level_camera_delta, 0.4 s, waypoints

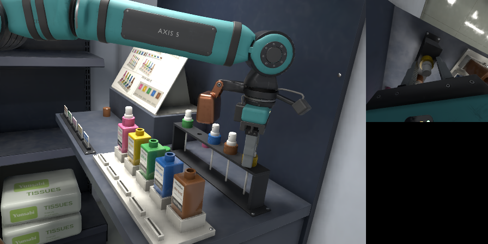R 169 256 587, 0 100 0, -36 0 -93, 46. Camera 1165, 3 31 95, 100 -9 0

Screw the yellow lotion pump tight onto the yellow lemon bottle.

R500501501500500500454
